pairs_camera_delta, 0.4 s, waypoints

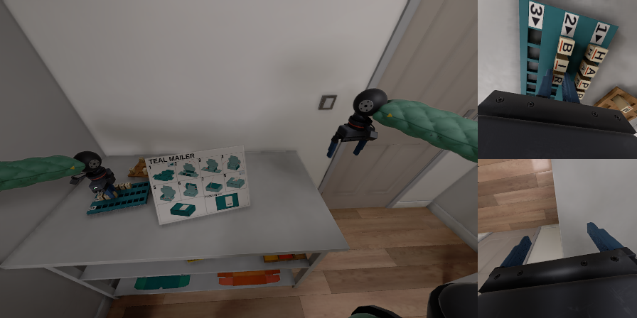R 430 -24 656, 0 78 63, -99 9 -12, 110. L -627 172 791, 0 78 63, -24 -61 75, 19. Base. Camera 1477, 0 -78 -63

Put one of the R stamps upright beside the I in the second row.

R: position x=+0 y=+0 z=+0 rotation rx=+0.1 ry=+0.0 rz=+0.0 | L: position x=+0 y=+1 z=+0 rotation rx=+0.1 ry=+0.1 rz=+0.0 grip=+15 | base forward=+0 left=+0 turn_left=+0.0
